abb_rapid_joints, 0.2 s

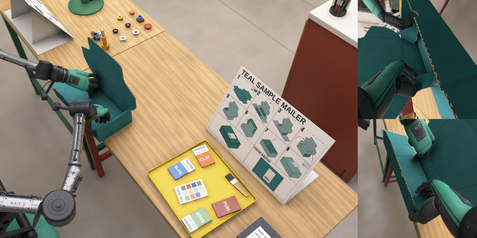R joints 81 44 -66 101 72 -73 11, 552 -99 880, -10 -8 -99, 74 66 -12, 57, tips 15 11 124, 21 83 125, 4 83 125, -12 84 122, -28 86 109. L joints 97 44 -95 101 42 -43 -3, 654 103 876, 64 30 -71, -41 91 2, 0, tips 14 -39 124, 20 -51 125, 5 -50 124, -13 -48 122, -28 -49 109. Torso joints 179. Base. Camera 274 -984 2048, 38 48 -79, 79 -61 0
T_ROB_R: MoveAbsJ [81.5,43.7,-65.5,101.2,71.9,-73.0,11.3], vmax, fine, tool0;
T_ROB_R: g_MoveTo 56.8;
T_ROB_R: Set_thumb [14.8,11.2,124.2];
T_ROB_R: Set_index [21.3,83.1,125.3];
T_ROB_R: Set_middle [4.3,82.9,125.4];
T_ROB_R: Set_ring [-12.2,83.8,121.7];
T_ROB_R: Set_little [-27.6,85.6,109.2];
T_ROB_L: MoveAbsJ [97.1,44.0,-94.5,100.9,41.8,-42.7,-2.8], vmax, fine, tool0;
T_ROB_L: g_MoveTo 0.0;
T_ROB_L: Set_thumb [14.0,-38.8,123.7];
T_ROB_L: Set_index [20.4,-51.3,125.4];
T_ROB_L: Set_middle [4.6,-49.9,123.6];
T_ROB_L: Set_ring [-13.1,-48.3,122.3];
T_ROB_L: Set_little [-27.9,-49.1,109.1];
Set_torso [179.5];
Set_base [0.0,0.0,0.0];

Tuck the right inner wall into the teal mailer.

T_ROB_R: MoveAbsJ [80.4,45.0,-64.5,100.3,75.7,-71.5,2.8], vmax, fine, tool0;
T_ROB_R: g_MoveTo 61.7;
T_ROB_R: Set_thumb [14.8,7.0,124.2];
T_ROB_R: Set_index [21.3,86.7,125.3];
T_ROB_R: Set_middle [4.3,86.6,125.4];
T_ROB_R: Set_ring [-13.1,87.9,121.7];
T_ROB_R: Set_little [-27.6,88.2,109.3];
T_ROB_L: MoveAbsJ [96.8,43.5,-94.9,99.9,42.7,-42.1,-3.3], vmax, fine, tool0;
T_ROB_L: g_MoveTo 0.2;
T_ROB_L: Set_thumb [16.9,-66.9,110.7];
T_ROB_L: Set_index [19.2,-33.8,117.4];
T_ROB_L: Set_middle [5.0,-40.0,117.7];
T_ROB_L: Set_ring [-12.4,-45.6,121.2];
T_ROB_L: Set_little [-31.8,-50.6,109.8];
